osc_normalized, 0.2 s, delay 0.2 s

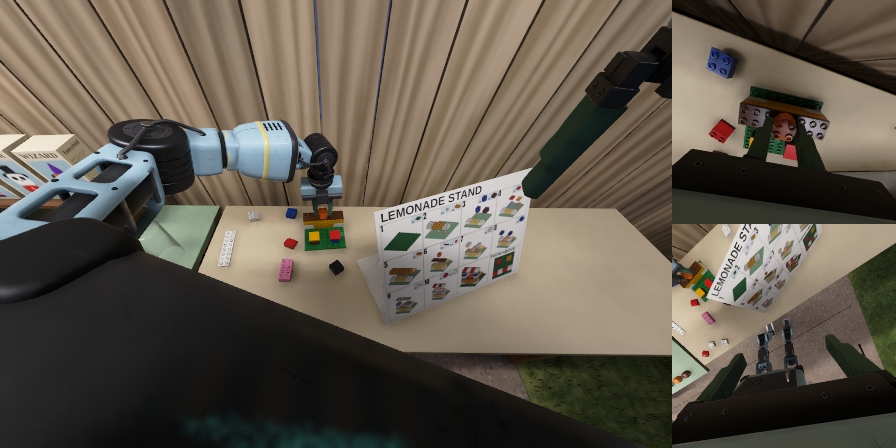R 336 -143 1253, 0 0 -100, 0 -100 0, 110. L 563 221 853, -1 0 -100, 42 -91 -1, 30. Base. Head 20 52. Camera 145 25 1376, 58 21 -79, 34 -94 0

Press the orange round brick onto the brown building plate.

[0.000, 0.000, 0.000, 0.000, 0.000, 0.000, -1.00, -0.005, 0.001, -0.018, 0.000, 0.000, 0.000, 1.00, 0.000, 0.000, 0.000, 0.000, 0.000]
